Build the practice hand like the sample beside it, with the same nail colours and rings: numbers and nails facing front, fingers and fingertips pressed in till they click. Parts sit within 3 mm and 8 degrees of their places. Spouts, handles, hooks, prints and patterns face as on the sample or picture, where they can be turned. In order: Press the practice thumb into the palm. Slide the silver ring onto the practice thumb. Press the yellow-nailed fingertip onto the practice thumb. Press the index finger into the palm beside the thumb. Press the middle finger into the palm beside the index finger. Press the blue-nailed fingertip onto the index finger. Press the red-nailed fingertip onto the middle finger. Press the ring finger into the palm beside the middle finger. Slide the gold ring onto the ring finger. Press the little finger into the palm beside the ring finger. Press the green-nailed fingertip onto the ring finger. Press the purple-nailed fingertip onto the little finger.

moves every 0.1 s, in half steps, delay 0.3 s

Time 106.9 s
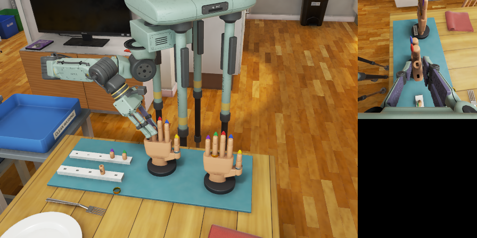C533 R468657478557579480467500406026e369631550

R479466501499496503500
R475472494494490508515e503486501
R464496476489476517500e508490487
R455524456484462527500
R444550437479446537500
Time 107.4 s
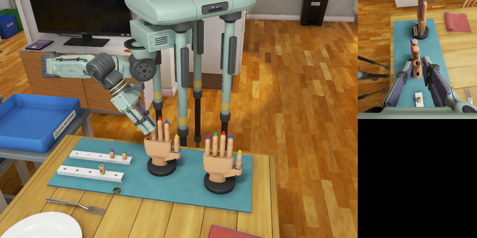C533 R466653478557580480468499405026e369630551

R439568428476430546500
R439578426477418550500e537506430
R442582429483416550500e541502433
R445586432489414548500e543506435
R448590435493414547500e546510436
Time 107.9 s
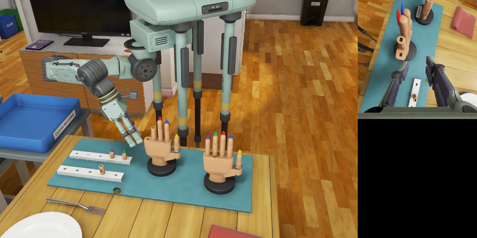C533 R453660466541590486508481402041e373630542

R458590447498424539500e541514446
R469586460502436531500e534518457
R481564477502458518500
R492542490499476511500
R499520498
